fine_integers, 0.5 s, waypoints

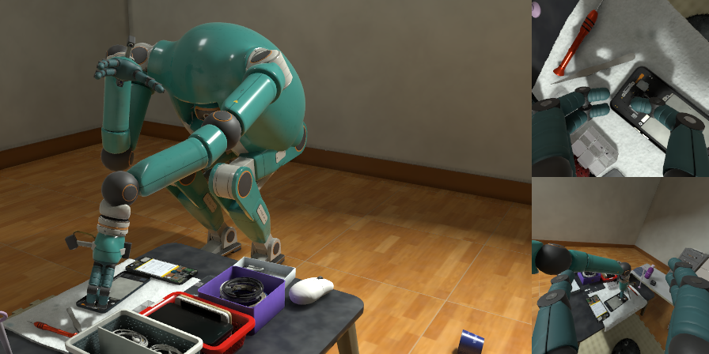R 537 72 410, 61 78 -12, 77 -55 34, 126, tips 0 -75 146, 12 74 147, -12 74 147. L 845 261 18, 32 -4 -95, -71 -67 -21, 25, tips 0 22 129, 12 -21 130, -12 -21 131. Camera 1520 1090 610, -80 -52 -30, -54 84 1
53671,7227,40988,-17086,-12336,-17997,12610,0,-7488,14559,1151,7363,14674,-1151,7363,14674,84485,26062,1793,-27407,12345,-4697,2547,0,2171,12924,1151,-2082,13044,-1152,-2089,13062

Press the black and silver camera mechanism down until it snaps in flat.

53671,7226,40987,-17086,-12336,-17997,12610,0,-7487,14560,1152,7360,14675,-1152,7360,14675,84461,26179,1654,-27398,12346,-4689,2550,0,2163,12927,1151,-2093,13035,-1151,-2131,13053
